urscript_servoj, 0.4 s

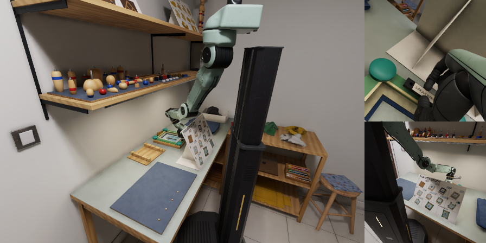R joints 60 30 45 -25 -103 139, 233 -461 47, 0 -1 -100, -95 32 0, 5, tips 23 38 129, 25 70 130, 8 54 75, -14 52 68. Torso joints 820. Base. Camera 196 845 741, 4 -93 -38, -100 -6 3
servoj([1.0474, 0.5173, 0.7938, -0.4278, -1.7993, 2.4307])
rq_move(244)
set_thumb([0.023, 0.038, 0.129])
set_index([0.025, 0.070, 0.130])
set_middle([0.008, 0.054, 0.075])
set_ring([-0.014, 0.052, 0.068])
set_torso([0.820])
set_base([0.000, 0.000, 0.0000])

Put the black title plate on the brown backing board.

servoj([1.0479, 0.5217, 0.7781, -0.4268, -1.7878, 2.4357])
rq_move(255)
set_thumb([0.022, 0.043, 0.127])
set_index([0.025, 0.065, 0.128])
set_middle([0.008, 0.053, 0.076])
set_base([0.000, 0.000, -0.0001])
